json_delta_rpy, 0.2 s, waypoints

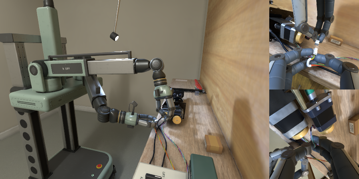R 760 -218 918, 27 -28 -92, 85 -39 36, 0, tips 0 -3 144, 12 0 146, -12 1 145. L 717 -232 891, 96 25 -16, 28 -93 22, 0, tips 0 9 129, 12 -9 132, -12 1 129. Camera 813 -854 1224, -30 92 -27, 95 31 0

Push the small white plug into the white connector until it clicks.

{"right": {"position": {"x": -1.0, "y": 0.3, "z": 0.7}, "rotation": {"roll": 1.0, "pitch": 1.9, "yaw": -0.5}, "thumb": {"thumb_x": 0.0, "thumb_y": 18.3, "thumb_z": -11.4}, "index": {"index_x": 0.0, "index_y": -15.4, "index_z": -8.8}, "middle": {"middle_x": 0.0, "middle_y": -14.4, "middle_z": -7.4}}, "left": {"position": {"x": 1.1, "y": 0.5, "z": 0.7}, "rotation": {"roll": -1.7, "pitch": 0.5, "yaw": -1.5}, "thumb": {"thumb_x": 0.0, "thumb_y": -7.1, "thumb_z": -4.4}, "index": {"index_x": 0.0, "index_y": 8.9, "index_z": -4.4}, "middle": {"middle_x": 0.0, "middle_y": 2.3, "middle_z": -1.6}}}
